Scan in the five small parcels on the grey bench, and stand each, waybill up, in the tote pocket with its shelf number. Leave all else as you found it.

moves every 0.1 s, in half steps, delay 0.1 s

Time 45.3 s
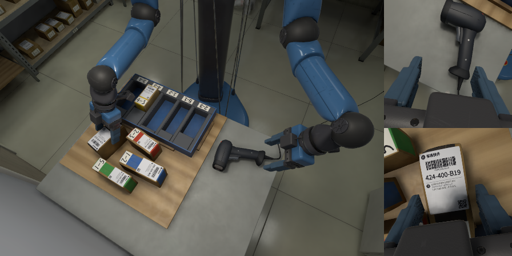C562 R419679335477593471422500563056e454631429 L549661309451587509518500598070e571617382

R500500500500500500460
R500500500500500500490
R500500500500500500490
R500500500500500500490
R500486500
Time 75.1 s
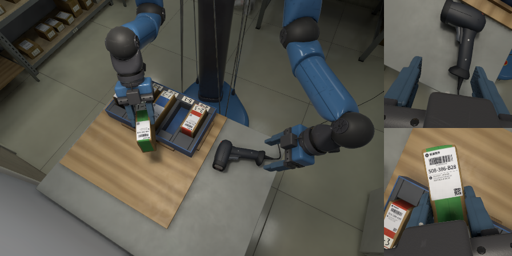C562 R463650337500590456400500498044e461632437 L549661309451587509518500598070e571617382

R575496591501560499500
R562532574500554500500
R543562550500544500500
R521566527501524499500
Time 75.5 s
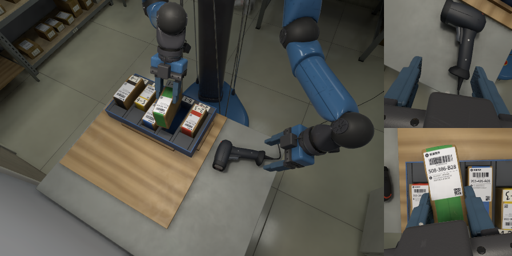C562 R477653355481590460409499541044e461633447 L549661309451587509518500598070e571617382

R505552509500508497500
R500528500
R500508500500500500500
hold
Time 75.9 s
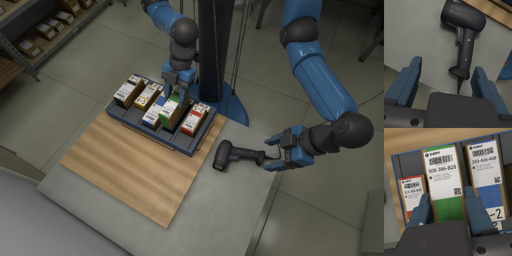C562 R479663357479590461412501548044e460633449 L549661308451587509518500598070e571617382

hold
R501510501
R500524500
R500526500
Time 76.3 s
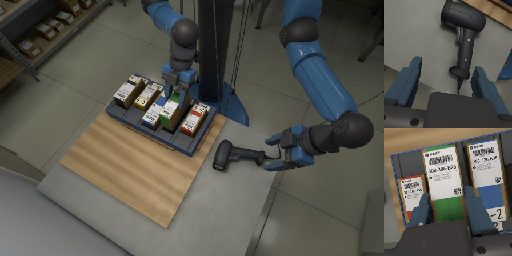C562 R479664357479590461412500548044e460633450 L549661309451587509518500598070e571617382

R499526501
R500534500
R501544501
R501540501
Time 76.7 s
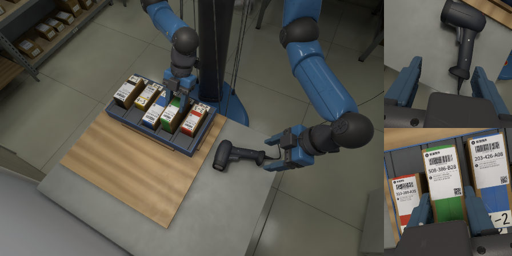C562 R479672356479590461412500548044e459633451 L549661308451587509518500598070e571617382

R500530500
R499516501
hold
hold
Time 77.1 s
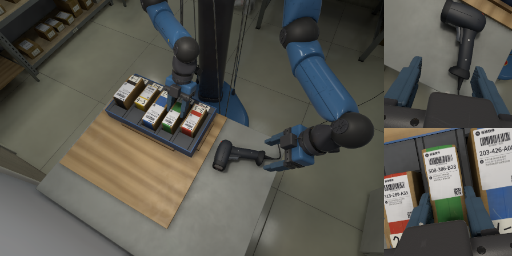C562 R479678357479590461412500548044e459633452 L549661308451587509518500598070e571617382

R501498501
R501500501499500501510
R500500500499500501505
hold
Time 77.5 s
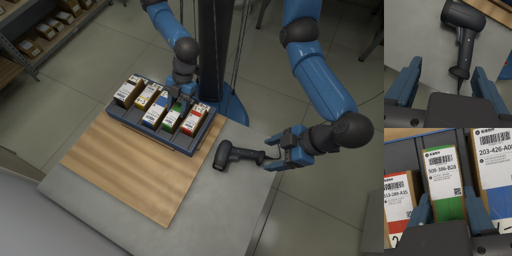C562 R479678357479590461412500548048e459633452 L549661308451587509518500598070e571617382

hold
R500496500
R500476500
R500454503
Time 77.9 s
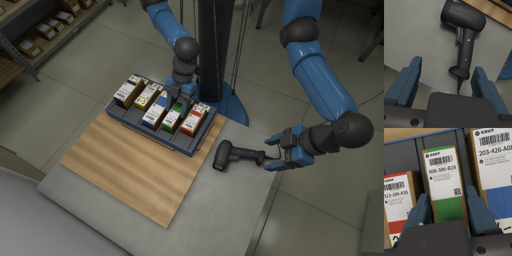C562 R479676357479589461412500548049e459633452 L549661308451587509518500598070e571617382

R497430514
R492412529499500499531
R485412546500500500500
R483424556504500502500
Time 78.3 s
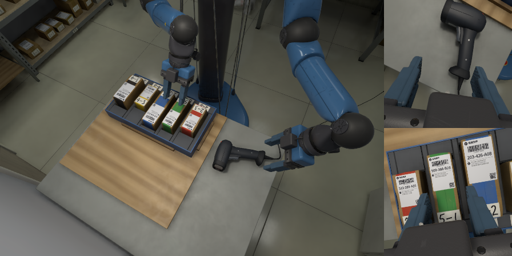C562 R477658363479589460412501548056e458633454 L549661308451587509518500598070e571617382

R486444547
R490462531
R495482515500500500500
hold
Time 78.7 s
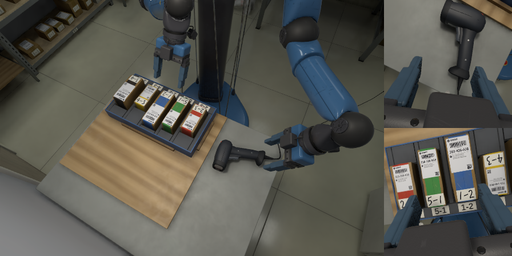C562 R475649370479590461412500547080e456633457 L549661309451587509518500598070e571617382

R500500500
hold
hold
hold
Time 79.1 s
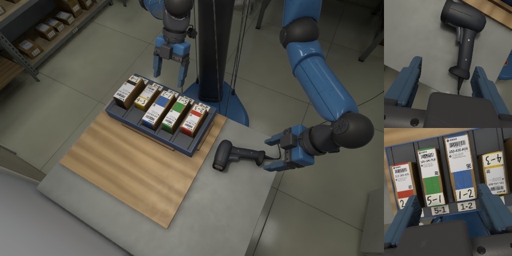C562 R475649370479590461412500547080e456633457 L549661308451587509518500598070e571617382

hold
hold
hold
hold
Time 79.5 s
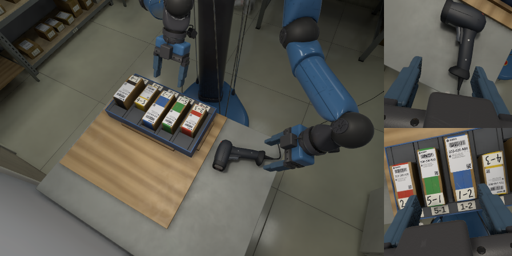C562 R475649370479590461412500547080e456633457 L549661308451587509518500598070e571617382

hold
hold
hold
hold
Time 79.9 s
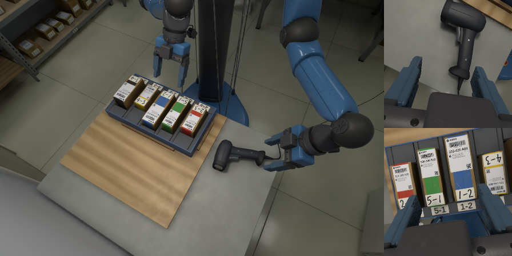C562 R475649370479590461412500547080e456633457 L549661308451587509518500598070e571617382

done
